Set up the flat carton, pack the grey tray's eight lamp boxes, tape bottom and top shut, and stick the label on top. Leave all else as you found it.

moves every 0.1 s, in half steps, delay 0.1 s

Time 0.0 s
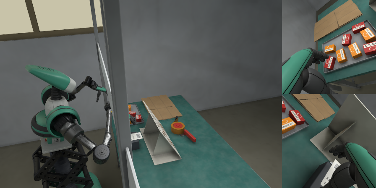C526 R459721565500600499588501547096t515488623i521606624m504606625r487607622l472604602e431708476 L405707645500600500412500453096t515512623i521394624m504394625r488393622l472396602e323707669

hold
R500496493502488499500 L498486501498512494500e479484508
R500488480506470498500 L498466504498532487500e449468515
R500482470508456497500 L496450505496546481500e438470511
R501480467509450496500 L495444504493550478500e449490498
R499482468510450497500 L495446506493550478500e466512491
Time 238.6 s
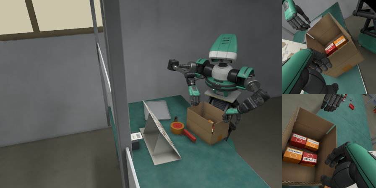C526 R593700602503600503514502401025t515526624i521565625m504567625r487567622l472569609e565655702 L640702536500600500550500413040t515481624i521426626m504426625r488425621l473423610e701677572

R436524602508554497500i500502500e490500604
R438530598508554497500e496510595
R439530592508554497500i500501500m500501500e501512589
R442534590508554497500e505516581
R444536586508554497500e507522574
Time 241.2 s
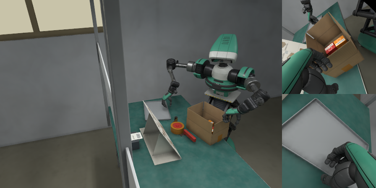C526 R550746669521598501402521496024t515527625i521566625m504567625r487567622l472569609e567670752 L641702536500600500550500413040t515481624i521426626m504426625r488425621l473423610e701677572

R501536502
R500532500
R500520500
hold
hold
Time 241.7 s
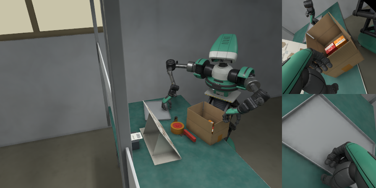C526 R550752669520598501402520496024t515527625i521565625m504566625r487567622l472569609e566671751 L641702536500600500550500413040t515481624i521426626m504426625r488425621l473423610e701677572

Rt500504500i500499501m500497500r500497500l500497500
Rt500506500i500497501m500495500r500495500l500495500
Rt500506500r500495500l500495500
R503504500t500506500i500495500m500495500r500495500l500495500
Rt500505500i500494500m500495500r500495500l500495500
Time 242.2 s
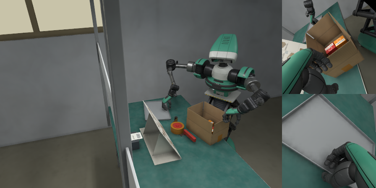C526 R550752669520598501402520496014t515533625i521562626m504562625r487562622l472564609e566671751 L641702536500600500550500413040t515481624i521426626m504426625r488425621l473423610e701677572

Rt500505500i500495500m500495500r500495500l500495500
Rt500505500i500495500m500495500r500494500l500495500
Ri500495500m500495500r500494500l500495500
Rt500500499i500495500m500495500r500494500l500495500
Rt500504499i500499500m500500499r500495500l500494500
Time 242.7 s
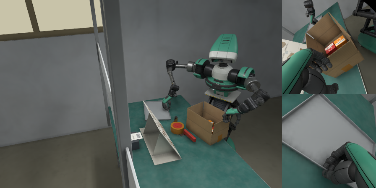C526 R550752669521598501402521496001t515538625i521554626m504554626r487553622l472556609e566672750 L641702536500600500550500413040t515481624i521426626m504426625r488425621l473423610e701677572

Rt501518494i499494497m500498498
Rt503531487i499488494m500495497r501496498
Rt505538480i499483491m500491496r502493497
hold
Ri500482491
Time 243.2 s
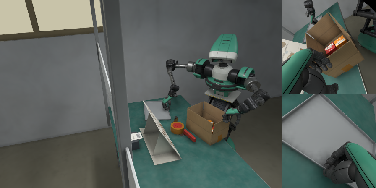C526 R550753669521598501402521495000t515541625i516553624m503553625r487552622l472551609e566672750 L641702536500600500550500413040t515481624i521426626m504426625r488425621l473423610e702677572

hold
hold
R482500499500500500500
R461500494500498500500
R442500493500496500500
R434500492500496500500
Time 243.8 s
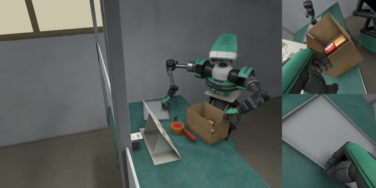C526 R546753668521598502402521494000t515541625i518553624m503552624r488551622l473551609e566671749 L641702536500600500550500413040t515481624i521426626m504426625r488425621l473423610e701677572

R424500491500496500500
R417498489500494500500e492492479
R414498489500494500500t503536480r500496498e491492474
R414500489498494501500e490494470
R414500489498494501500t503535481i502481491r500498499
